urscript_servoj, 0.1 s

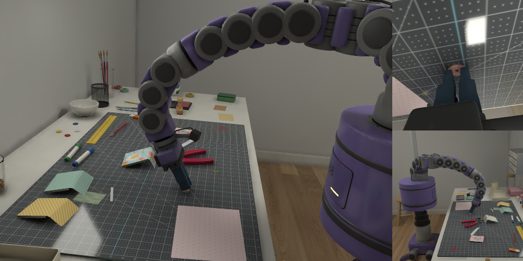R joints 44 29 -22 9 1 27 -1, 513 -142 25, -44 0 -90, 1 -100 -1, 9. Torso joints 147. Base. Camera 436 741 524, 6 -93 -35, -99 -9 7
servoj([0.7725, 0.5137, -0.3866, 0.1640, 0.0178, 0.4640, -0.0255])
rq_move(230)
set_torso([0.147])
set_base([0.000, 0.000, 0.0000])

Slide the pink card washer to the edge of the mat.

servoj([0.7703, 0.5174, -0.3841, 0.1636, 0.0091, 0.4627, -0.0238])
rq_move(229)
set_base([0.000, 0.000, 0.0002])
